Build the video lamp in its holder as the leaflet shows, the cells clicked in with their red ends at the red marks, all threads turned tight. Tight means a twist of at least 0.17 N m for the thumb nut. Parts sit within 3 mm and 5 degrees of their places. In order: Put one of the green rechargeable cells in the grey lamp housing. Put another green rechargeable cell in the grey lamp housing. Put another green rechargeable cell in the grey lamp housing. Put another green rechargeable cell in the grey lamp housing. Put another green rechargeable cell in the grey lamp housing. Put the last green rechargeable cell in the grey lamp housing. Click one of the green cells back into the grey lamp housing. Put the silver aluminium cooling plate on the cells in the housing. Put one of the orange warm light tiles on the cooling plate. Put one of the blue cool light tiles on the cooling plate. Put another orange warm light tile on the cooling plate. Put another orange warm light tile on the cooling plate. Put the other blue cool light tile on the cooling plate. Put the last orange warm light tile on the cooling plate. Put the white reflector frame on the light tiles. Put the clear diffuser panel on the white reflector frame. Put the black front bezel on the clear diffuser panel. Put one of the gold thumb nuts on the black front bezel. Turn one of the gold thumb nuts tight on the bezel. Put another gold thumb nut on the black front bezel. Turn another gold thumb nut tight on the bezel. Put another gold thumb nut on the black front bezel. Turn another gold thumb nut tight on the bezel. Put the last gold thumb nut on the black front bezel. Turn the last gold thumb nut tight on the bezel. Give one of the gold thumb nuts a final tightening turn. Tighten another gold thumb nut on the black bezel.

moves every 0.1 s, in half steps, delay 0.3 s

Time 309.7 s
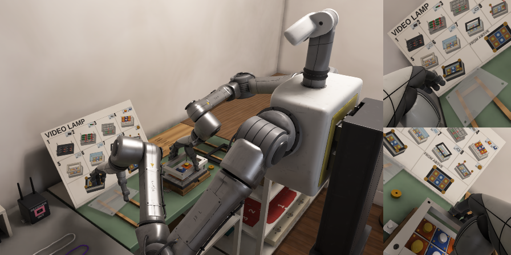C526 R493687544500600501423499564104t508487631i525616633m507615633r489615631e559622601 L436675487500600500577500436104t508520627i525377629m507378630r488377625e484666398

R503520503t495515502
R503520500t495515502
R503516500t495515502
R503510500t495515502
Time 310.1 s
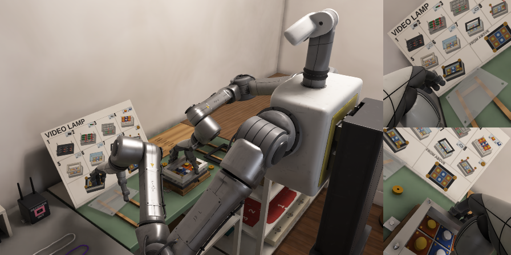C526 R493691544500600501423499564104t508487631i525616633m507615633r489615631e559625600 L436675487500600500577500436104t508520627i525377629m507378630r488377625e484666398

Rt495515502
Rt495515502
Rt495515502
Rt495515502
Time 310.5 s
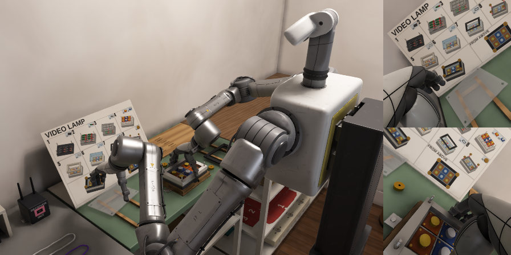C526 R493694544500600501423499564104t508487631i525616633m507615633r489615631e559626599 L436675487500600500577500436104t508520627i525377629m507378630r488377625e484666398

Rt495515502
Rt497507501i500494502m500497501r500496501 L502498507500498500500
Rt500501500i500499500m500500501r500500501 L499500517500496500500
Rt500499500i500501500m500501500r500501500 L493514539502492501500
Rm500501499r500500499 L487538565502486501500
R505494504t500500499i500500499r500501499 L485560584500482503500t500500501
R508486509t500500499i500500499m500501498r500501499e509498508 L482572590500480503500
